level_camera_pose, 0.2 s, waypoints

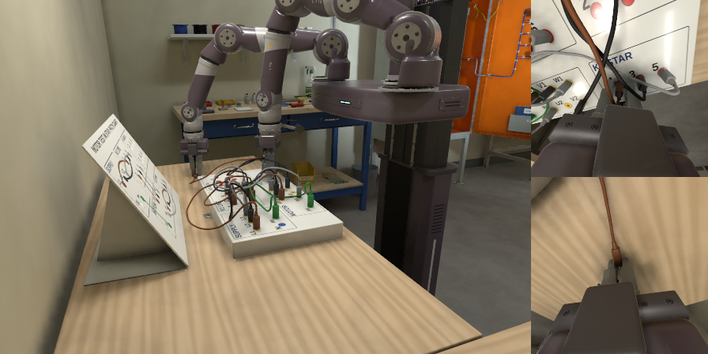R -260 378 1230, 0 100 0, -100 0 1, 12. L 11 324 1046, 1 100 -1, 19 0 98, 24. Base. Camera 1210, -1 31 95, 100 3 0
R435594557500600500400500501012 L503581512501600499519500598024 B500500500

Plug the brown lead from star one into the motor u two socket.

R435587557500600500400500501000 L503574512501600500519500598024 B500499500
